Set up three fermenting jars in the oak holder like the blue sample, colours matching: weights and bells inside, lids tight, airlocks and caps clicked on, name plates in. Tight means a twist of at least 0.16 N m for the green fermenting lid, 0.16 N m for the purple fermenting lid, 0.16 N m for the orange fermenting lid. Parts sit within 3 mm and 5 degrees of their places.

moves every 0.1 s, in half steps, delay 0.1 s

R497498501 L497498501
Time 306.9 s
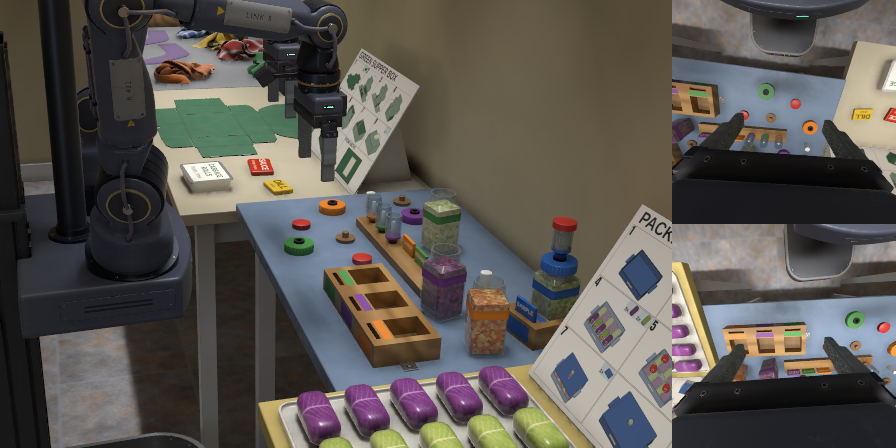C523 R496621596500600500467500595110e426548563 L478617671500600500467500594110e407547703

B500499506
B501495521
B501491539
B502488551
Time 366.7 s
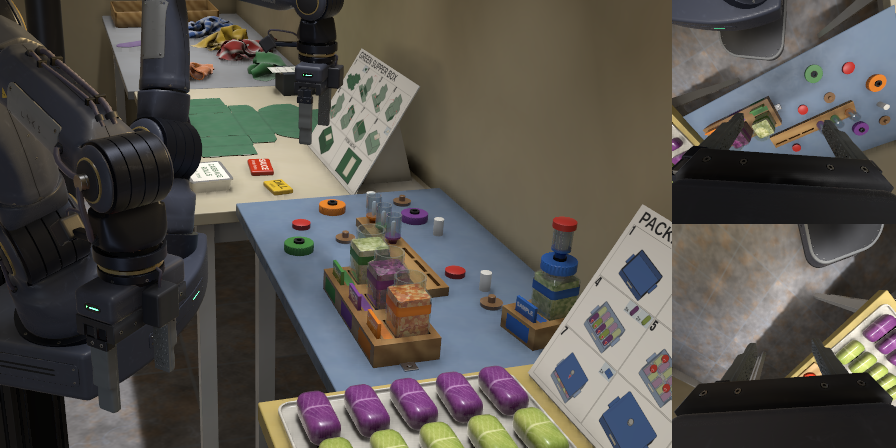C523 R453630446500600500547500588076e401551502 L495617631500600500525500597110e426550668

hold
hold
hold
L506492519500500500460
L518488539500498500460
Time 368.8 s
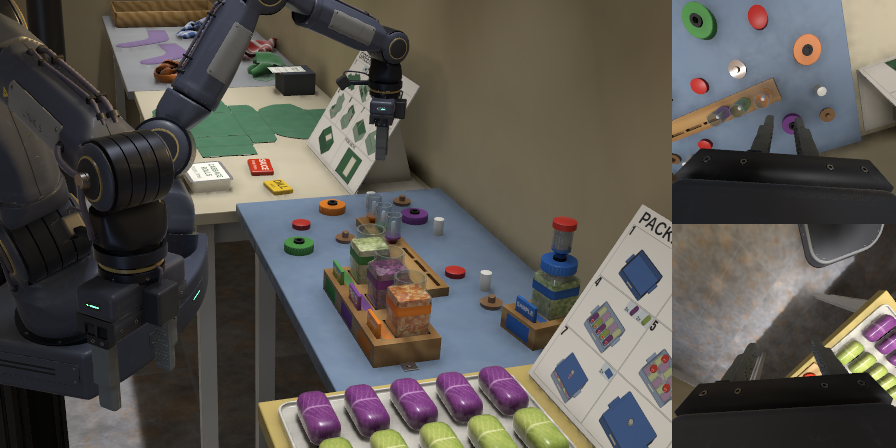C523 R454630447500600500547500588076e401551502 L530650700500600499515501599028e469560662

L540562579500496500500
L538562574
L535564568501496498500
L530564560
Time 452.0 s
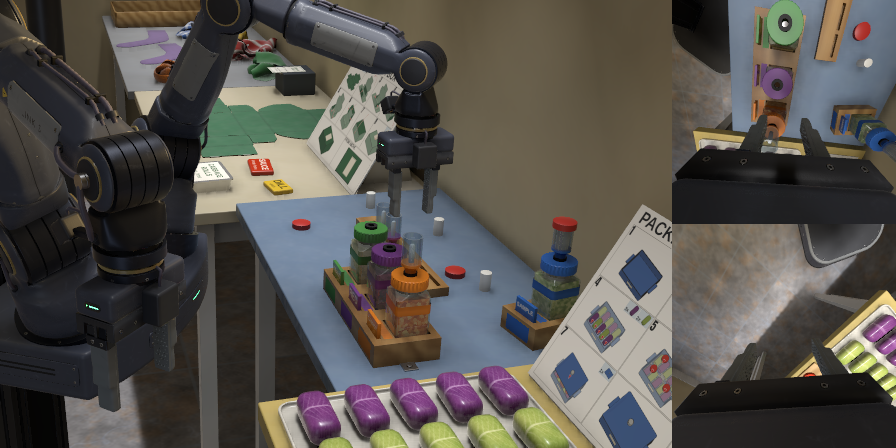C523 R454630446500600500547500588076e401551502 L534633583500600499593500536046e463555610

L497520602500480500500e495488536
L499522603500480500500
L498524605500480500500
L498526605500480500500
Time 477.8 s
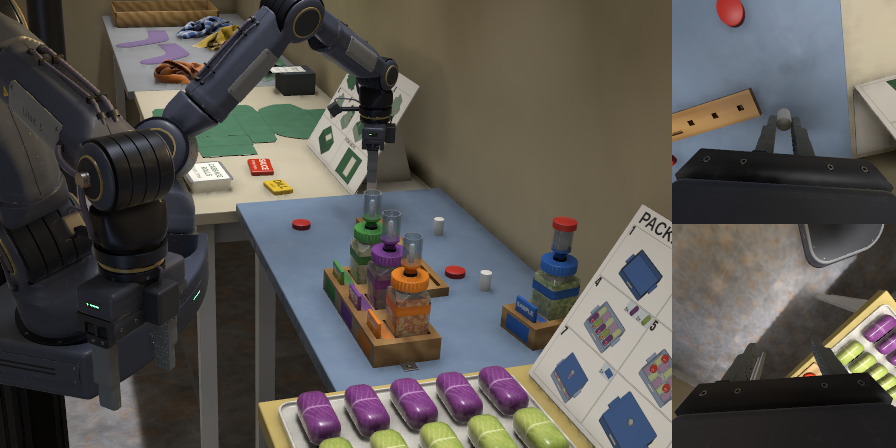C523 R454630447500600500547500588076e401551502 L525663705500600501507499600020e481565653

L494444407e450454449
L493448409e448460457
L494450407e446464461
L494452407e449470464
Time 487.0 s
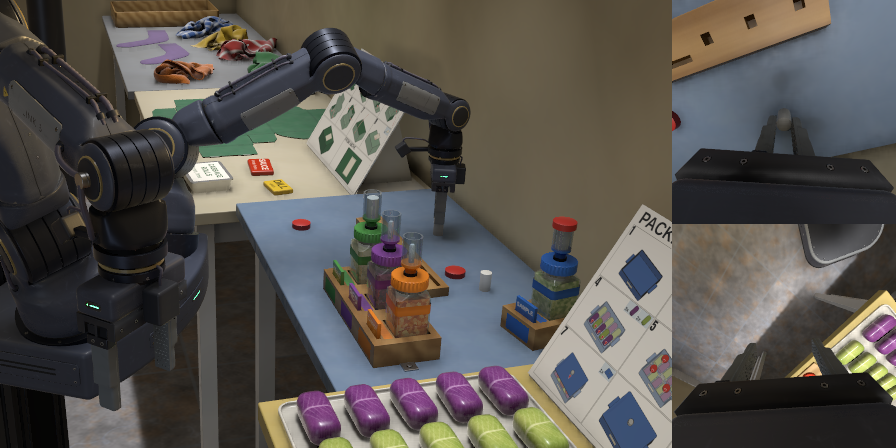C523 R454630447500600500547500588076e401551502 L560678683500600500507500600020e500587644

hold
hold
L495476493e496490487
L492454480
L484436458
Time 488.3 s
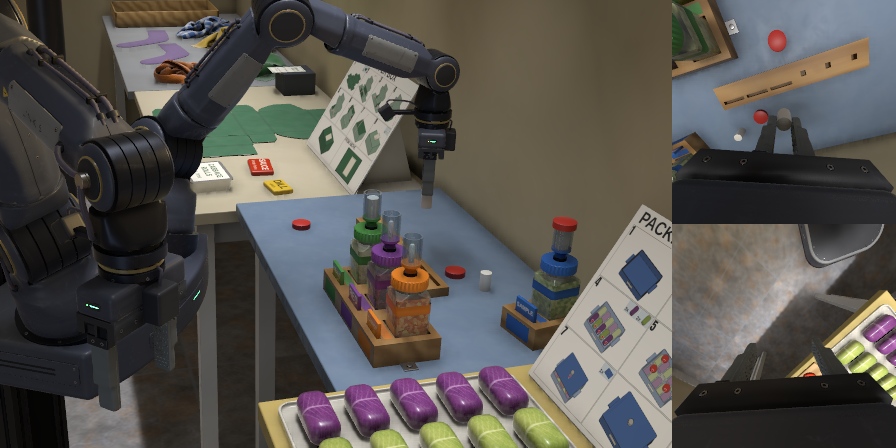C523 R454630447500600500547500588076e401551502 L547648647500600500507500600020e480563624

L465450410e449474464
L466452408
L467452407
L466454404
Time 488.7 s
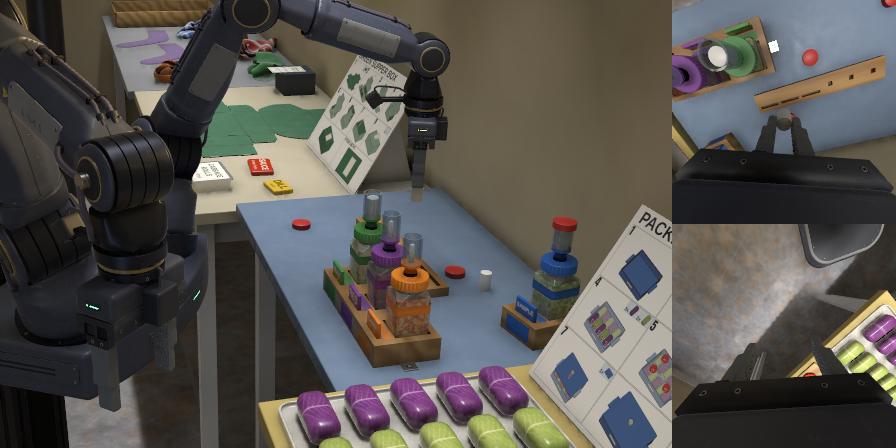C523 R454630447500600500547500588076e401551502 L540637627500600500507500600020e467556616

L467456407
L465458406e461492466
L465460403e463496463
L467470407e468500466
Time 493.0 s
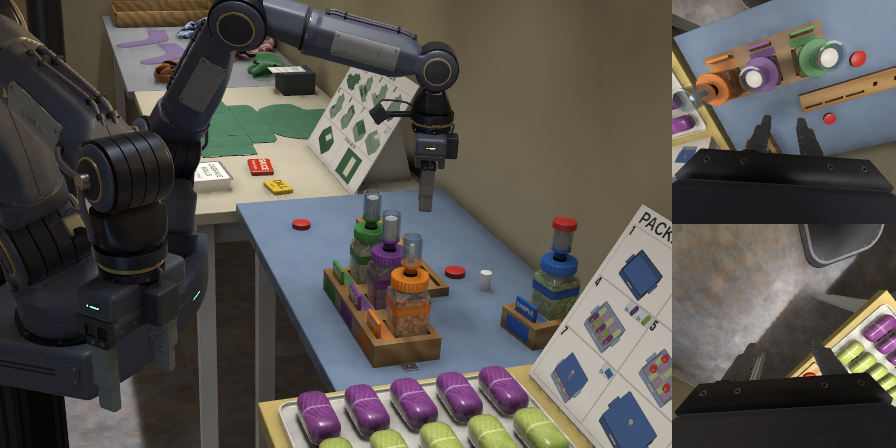C523 R454630446500600500547500588076e401551502 L544638599499600500507500600035e465560602

L566558550
L566560547
L566564547
L564566546
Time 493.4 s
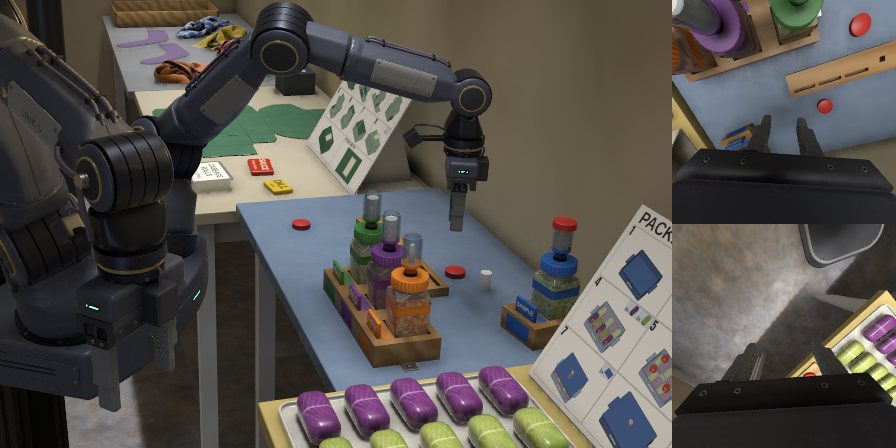C523 R454630446500600500547500588076e401551502 L558651609499600500507500600035e481570605

L560568545
L555568542
L547566536
L533552524e535556511
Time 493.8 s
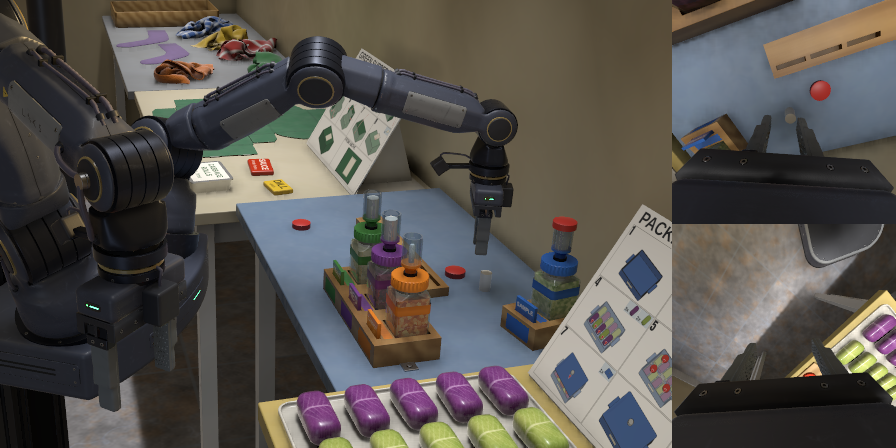C523 R454630447500600500547500588076e401551502 L571666618499600500507500600035e495584611

L516536513
L504516505
hold
L499498502
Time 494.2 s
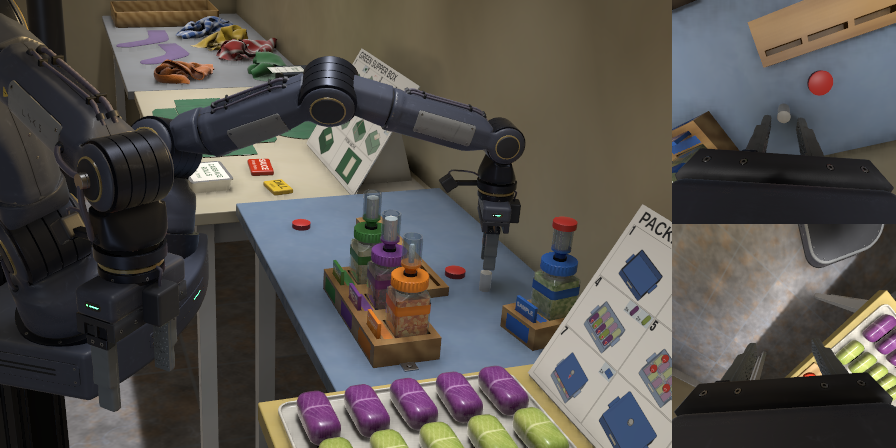C523 R454630447500600500547500588076e401551502 L575673620500600500507500600035e500593613

hold
L499500502
L496510503
L496520503
L497524501
L497522501
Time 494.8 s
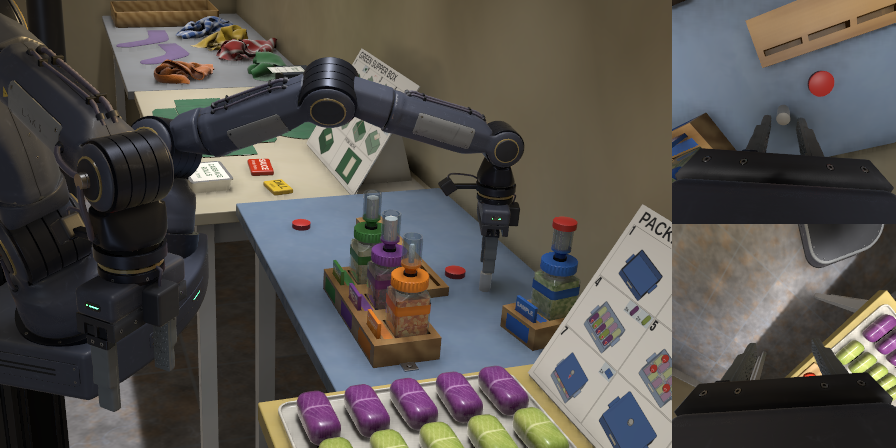C523 R454630447500600500547500588076e401551502 L575675620500600500507500600035e500593612

L497512501
hold
hold
L499498502500500500480
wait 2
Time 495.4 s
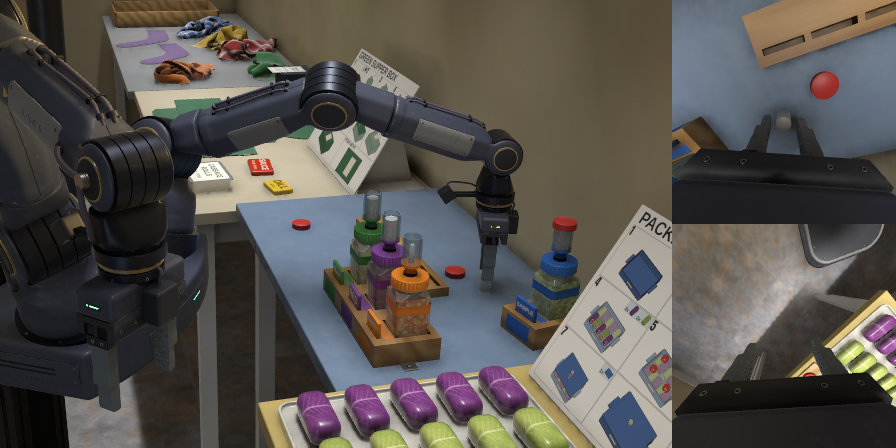C523 R454630447500600500547500588076e401551502 L575678620500600500507500600035e501595612

L497500501
hold
hold
hold
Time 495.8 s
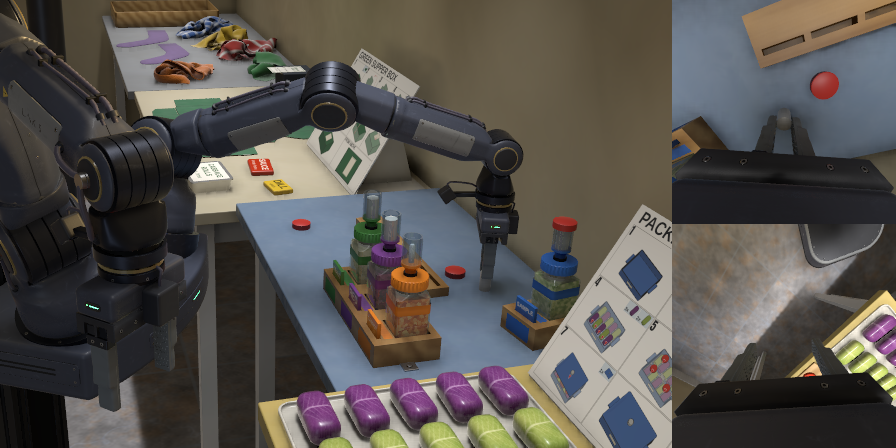C523 R454630447500600500547500588076e401551502 L575678620500600500507500600020e501595612

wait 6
L497500501
hold
hold
hold
L496476498
L491452491
L481428476
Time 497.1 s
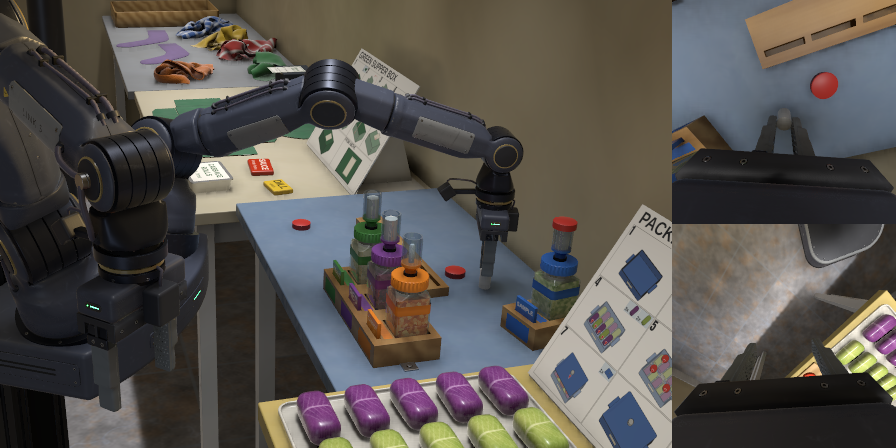C523 R454630447500600500547500588076e401551502 L574675620500600500507500600020e500594612

L468416461
L460412448
L454418440
L452424437e449454464
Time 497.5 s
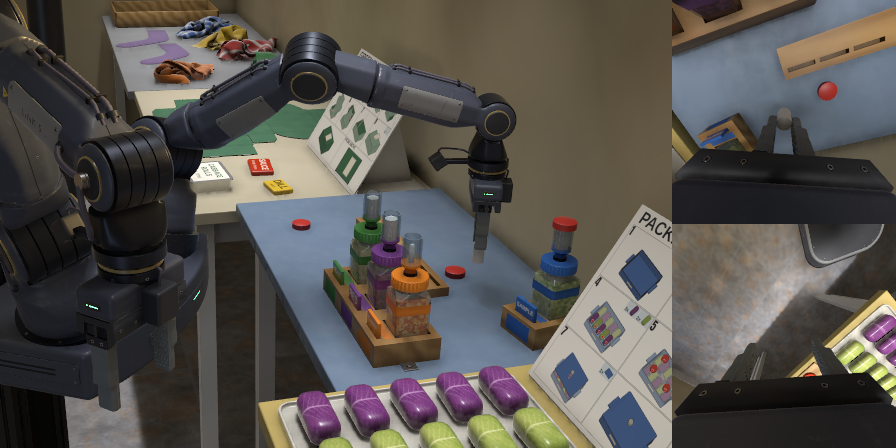C523 R454630447500600500547500588076e401551502 L567658610500600500507500600020e492582608

L449430438e448460466
L447430432e446462470
L447434432
L446438430
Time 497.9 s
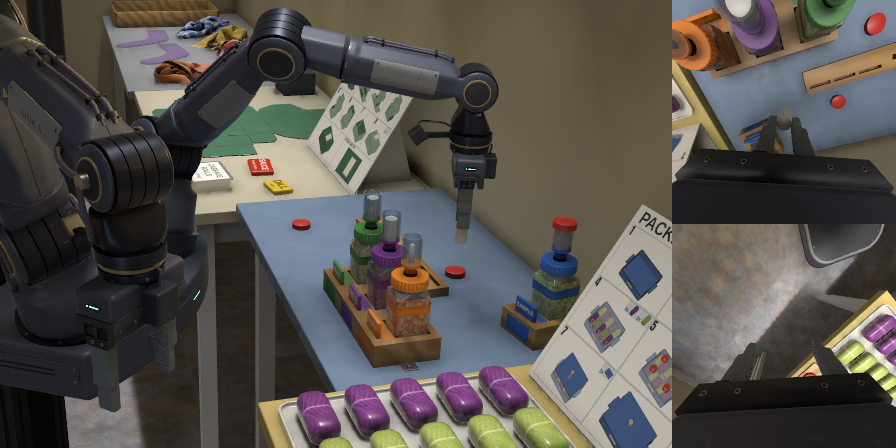C523 R454630446500600500547500588076e401551502 L557642596500600500507500600020e480572601

L445442429
L444442426
L444446426
L440456424e456488473
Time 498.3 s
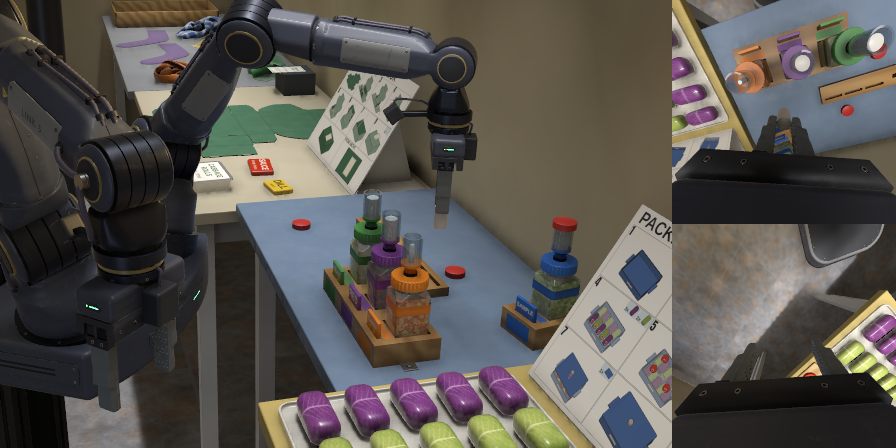C523 R454630446500600500547500588076e401551502 L545630580500600500507500600020e469566597

L445468429e460494473
L460490450e473498479
L476508472
L489512490
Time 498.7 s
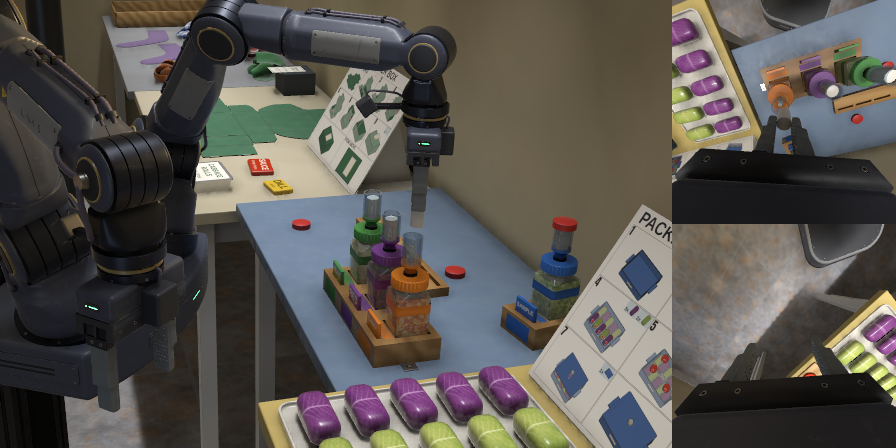C523 R453630446500600500547500588076e401551502 L535625566500600501507499600020e461564592

L496504498
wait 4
L498498504
hold
hold
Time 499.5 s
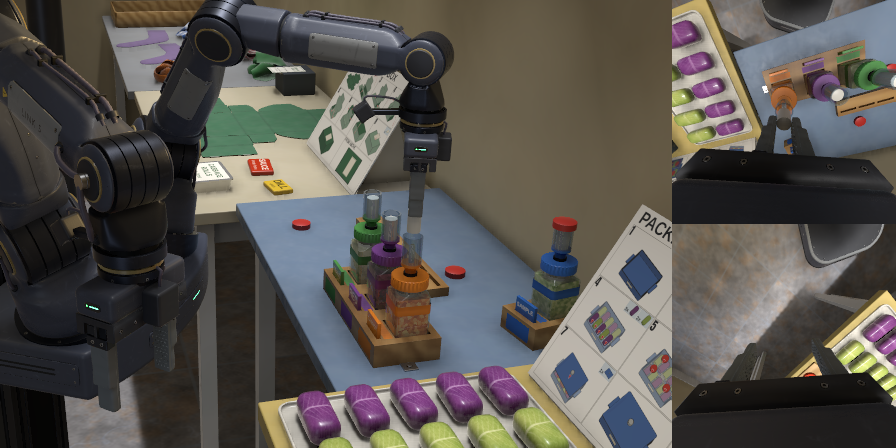C523 R454630446500600500547500588076e401551502 L534626565500600500507500600020e460564591

L498508504
L498518504
L499528502
L499534502
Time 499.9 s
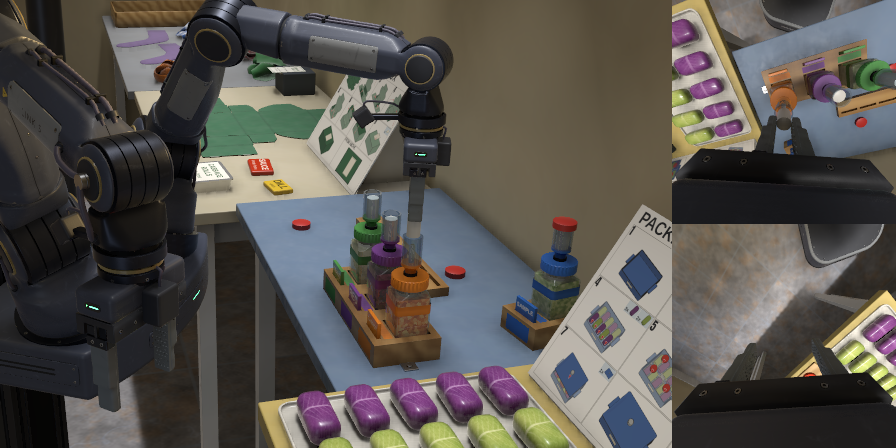C523 R454630446500600500547500588076e401551502 L534629565500600500507500600020e460564591

L498532504
L498526504
hold
hold
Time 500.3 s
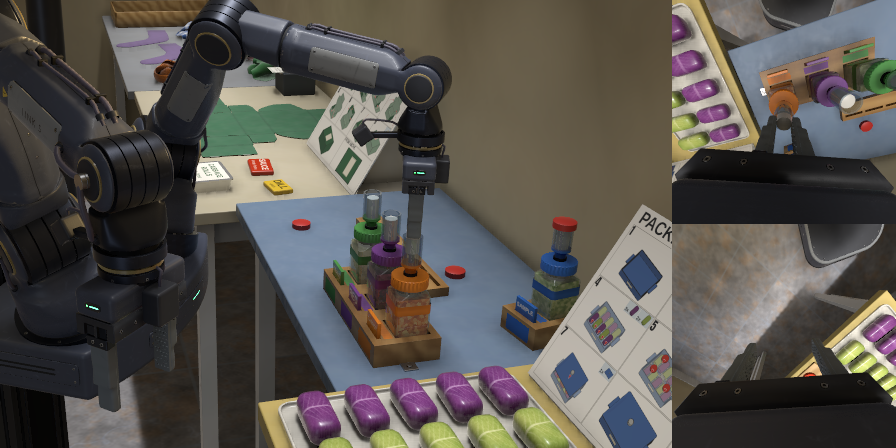C523 R454630446500600500547500588076e401551502 L534636565500600500507500600020e460565589

L498500504
hold
L499498502500500500515
hold
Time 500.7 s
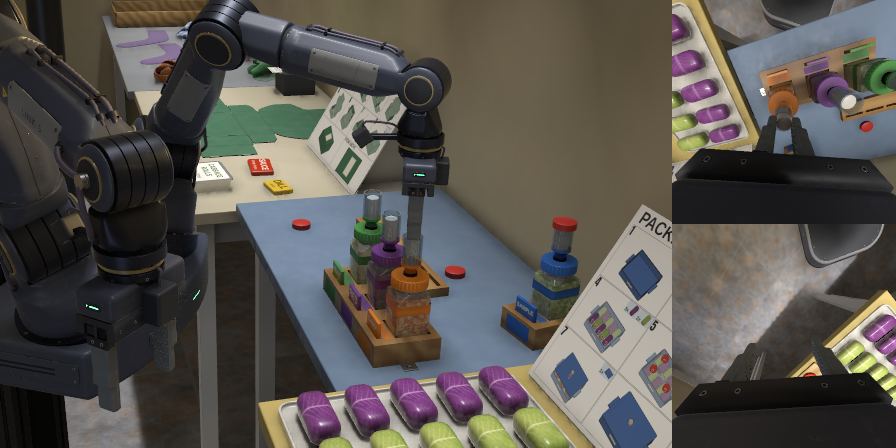C523 R454630446500600500547500588076e401551502 L534636565500600500507500600020e460565589

hold
hold
hold
hold
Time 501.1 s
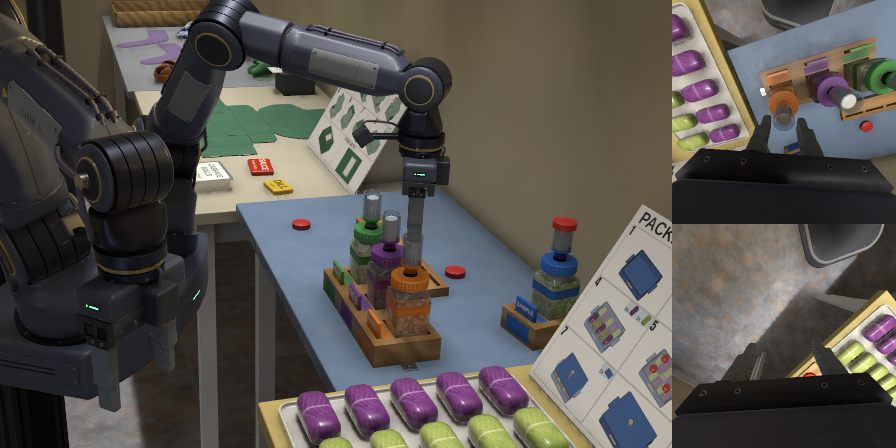C523 R454630446500600500547500588076e401551502 L534636565500600500507500600035e461565589

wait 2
L504480518
L512466538498500499518
L524480567
L535506590e524496528
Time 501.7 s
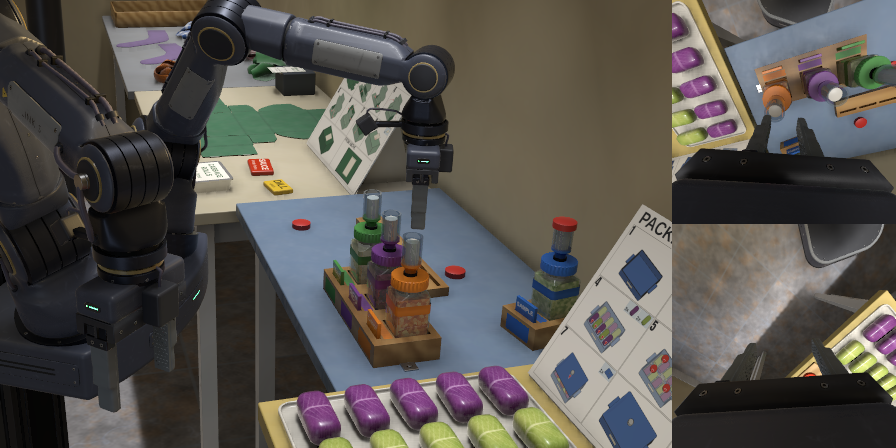C523 R454630446500600500547500588076e401551502 L536632570500600500507500600035e461564592

L540524602e533502528
L537536598e535506529
L535544597
L536548595
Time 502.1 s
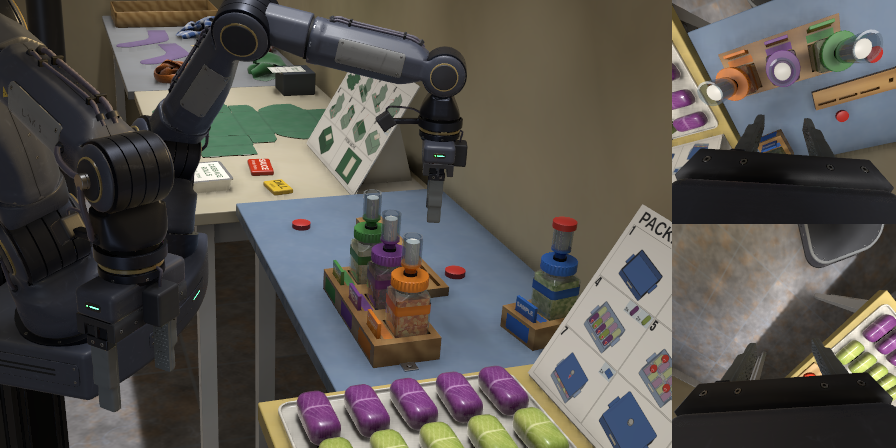C523 R454630446500600500547500588076e401551502 L545638591500600500507500600053e467563598

L536552591
L535556590
L533560589
L532564586e550534526
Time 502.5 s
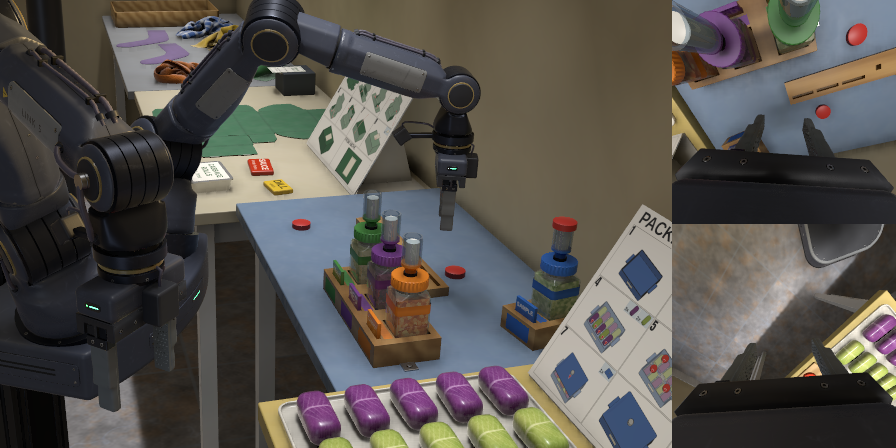C523 R454630446500600500547500588076e401551502 L553650611500600500507500600053e477567606

L532568582
L530572576
L527574570
L521576560
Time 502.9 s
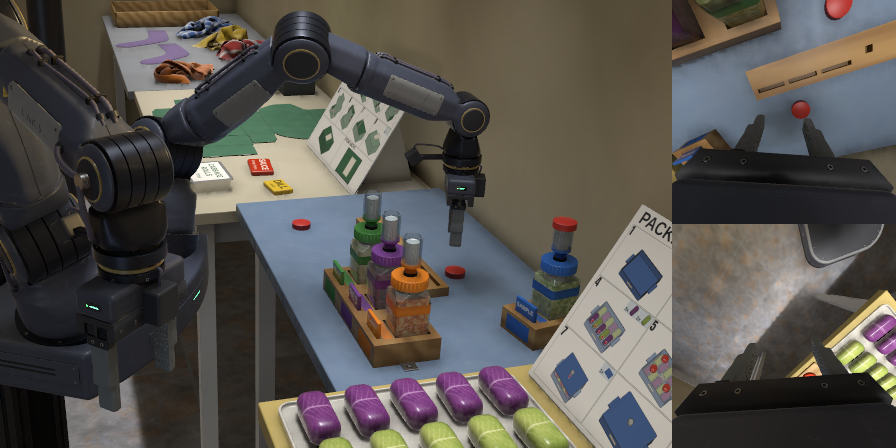C523 R454630446500600500547500588076e401551502 L560665628500600500507500600053e488575612

L513562536
L506542519
L501522507
hold
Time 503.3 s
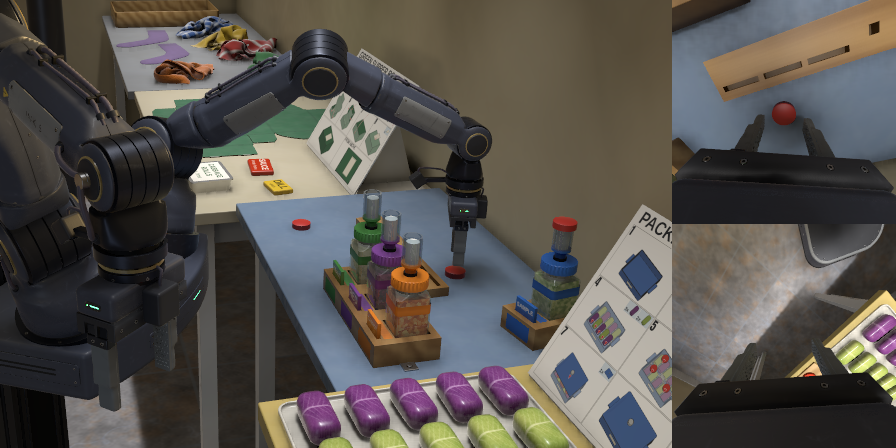C523 R454630447500600500547500588076e401551502 L563678635500600500507500600053e496583617

hold
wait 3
L498498499
hold
hold
